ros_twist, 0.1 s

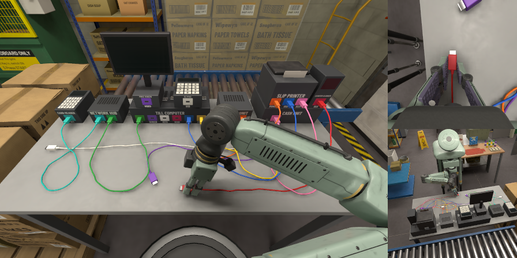R 468 7 23, -9 26 -96, 99 -2 -10, 16. Base. Head 0 45. Camera 237 0 496, 71 0 -71, 0 -100 0

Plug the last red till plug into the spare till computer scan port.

twist: {linear: {x: 0.005, y: 0.000, z: 0.050}, angular: {x: 0.00, y: 0.01, z: -0.05}}
gripper: {position: 0.000}
cmd_vel: {linear: {x: 0.000, y: 0.000}, angular: {z: 0.00}}
head: {pan: 0.00, tilt: 0.00}
